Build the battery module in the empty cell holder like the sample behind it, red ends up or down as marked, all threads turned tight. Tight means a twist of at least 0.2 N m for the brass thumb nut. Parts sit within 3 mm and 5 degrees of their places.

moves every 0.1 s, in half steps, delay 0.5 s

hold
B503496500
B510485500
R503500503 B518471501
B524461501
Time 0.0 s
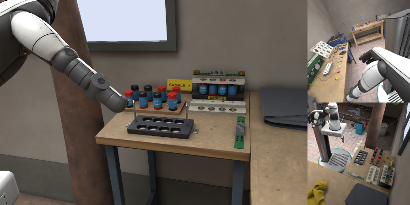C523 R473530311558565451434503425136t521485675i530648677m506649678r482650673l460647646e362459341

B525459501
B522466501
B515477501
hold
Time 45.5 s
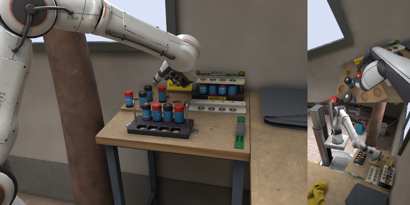C523 R502582499445564553570500572023t521535676i521598678m509562605r486557594l470555585e440505383

R499528498
R497532499
R497522499
R499512498
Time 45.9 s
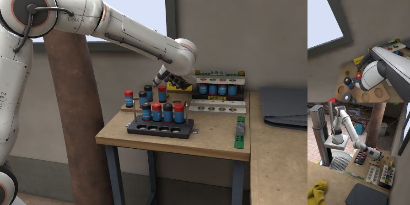C523 R502583500446565554571499571023t521535676i521598678m509562605r486557594l470555585e440505384

hold
hold
hold
Rt500504501i500494500
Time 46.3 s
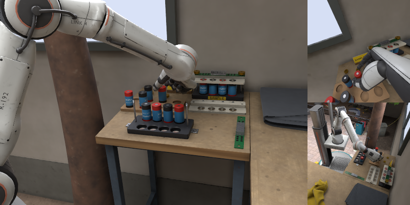C523 R502589500446564554571499571023t521535676i521598678m509562605r486557594l470555585e441506385

hold
Rt500504500i501494500
Rt500506500i501494500m499500500
Rt500506500i501493500
Ri500498500
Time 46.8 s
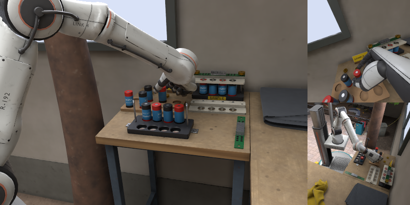C523 R502590500446565554571499571022t521536676i521597678m509562605r486557594l470555585e442506385

R497498499t501506498i501492497m500500499r500500499l500500499
Rt501512496i501485495m501500496r500500496l501501497
Rt502518494i503479493m501500495l501501496
Rt502519494i503482494r500500496l501501496
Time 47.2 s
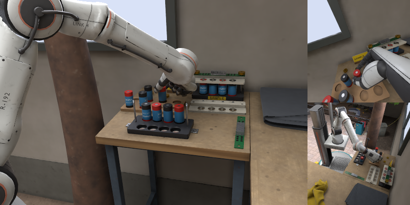C523 R502590500446565554571499571014t521541677i522591679m508562605r486557594l470555585e442506385

R497486499t502520494i503482494m500500495r500500496l501501496
R497466499t502519495m500500496r500500496
R496440495500502500500m500500496r499501496l500501497
R494420487500504500500m500500496r499501496l500500497
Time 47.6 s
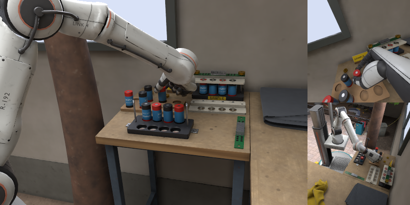C523 R502590500446565554571499571013t521541677i522588678m509562602r486557591l470556582e442506385

R489416472500506500500
R482424453500508500500m500500496r500501496l500501497
R475440439500508500500m500500496l500501497
R471454425500508500500
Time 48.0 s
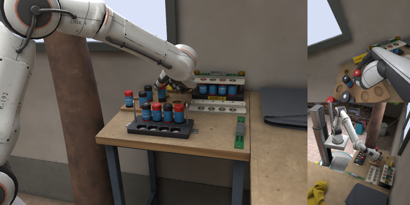C523 R502583500447564555571500570012t521542676i522588678m509562597r486557586l470557578e439505383

R467470418500508500500m500501497r500502498l500501498
R466484416498508501500
R465494415498506501500
R467500414498506501500m500501499r499502499
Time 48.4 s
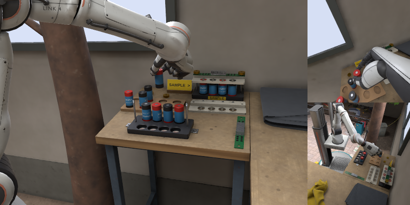C523 R499567491450564558576499565013t521542676i522588678m509563592r486558582l469558574e427499374

R467510414498506501500
R467520414498506501500
R470534421499506503500
R472548429499506503500
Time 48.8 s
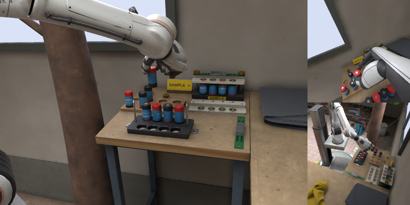C523 R492563473455564562580499559013t521542676i522588678m509563589r486560580l469559572e412495362

R478560446498506501500
R485566467498504501500
R492560484498502501500
R498548494
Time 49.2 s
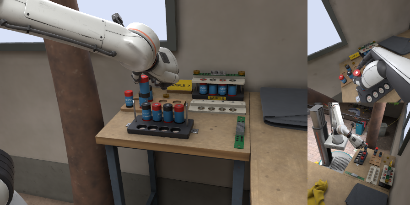C523 R486567455459564565584499554013t521542676i522588678m509564589r486561579l469559572e397496356

R499530498498500501500
hold
hold
hold
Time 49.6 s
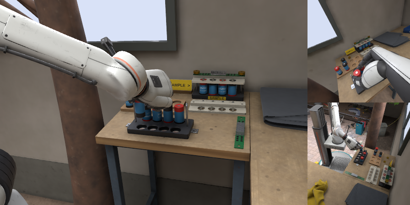C523 R483581447462564567587499550013t521542676i522588678m509564589r486561579l469559572e394496356

R500500500
R501502502498500501500
R503506503
R503508501
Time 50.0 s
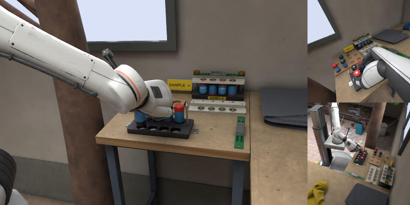C523 R483585446462564566587500550013t521542676i522588678m509564589r486561579l469559572e396496356

R500510500
R497508499
R498508501
R500508500
R500508500
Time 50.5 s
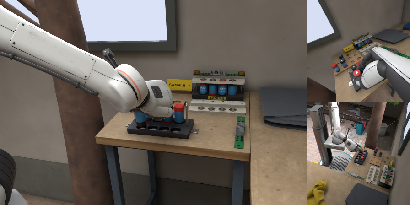C523 R484586447462565566587500550013t521542676i522588678m509564589r486561579l469559572e398496357

R500508500
R500506500
R499504498
R499502498
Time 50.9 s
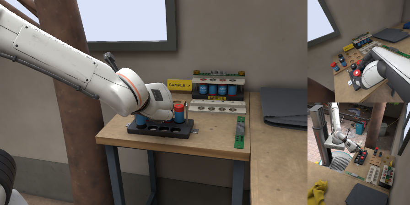C523 R483588447462565566587500550013t521542676i522588678m509564589r486561579l469559572e399496357

hold
hold
hold
R498500501t501512497i502489497
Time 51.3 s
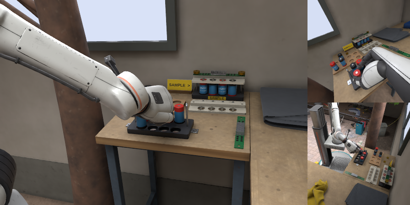C523 R484590447462565566586500550013t521542676i522588678m509564589r486561579l469559572e400496357

Rt500502500i500498500
R500500500t500499500i500501500
Rt500498500i500501500
Rt500498500i500501500
Rt500498500i500502500
Rt500495500i499507500m500498504r500498503l501498503
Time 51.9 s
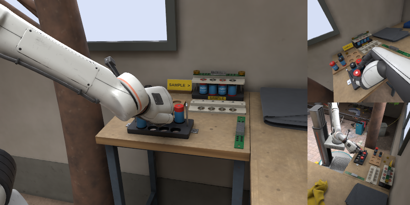C523 R483590447462565566587500550014t521542676i522589678m509564589r486561579l469559572e400496357

Rt500496500m500499506r500499505l500498505
Rm499498511r500497510l501497508
Ri500501500m499499509l501498507
R500492500m500500506r500500505l501500504
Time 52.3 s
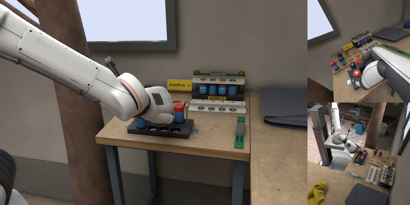C523 R484590447462565566587500550018t521539677i522591678m509564589r486561579l469559572e400496357

R500474500m500501505r500500503l501500502
R500456506t501500500m500500503r500500503l501500503
R499442523497496499500m500500503
R501442548497492499500m500500503r500499502
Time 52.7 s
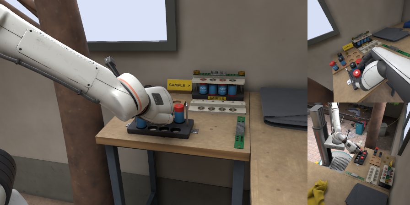C523 R483590447462565566587500550024t521535677i521598678m509562599r486558588l469556580e400496357

R503458573497490499500l500500501
R502474590499490498500r500499501
R501486599499490496500
R500496597499492496500
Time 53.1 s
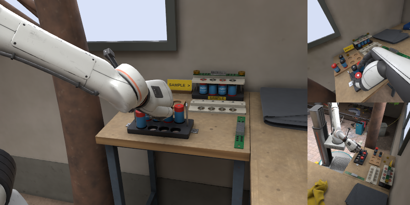C523 R483582449461565565586500551024t521535677i521598678m509562603r486558592l470556583e396496356

R502504596499492496500
R501512586499492498500
R500522571501494497500
R501530548501496497500
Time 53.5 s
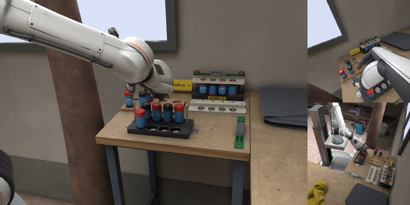C523 R483575467457567560582501558024t521535677i522598678m509562605r486557593l469556584e404495358

R500532525
R501526508502500499500
R500516500
hold
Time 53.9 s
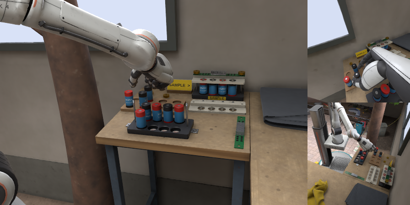C523 R483578485454569556577500563024t521535677i522598678m509562605r486557594l469556584e416496367

hold
hold
R500514500
R500528500
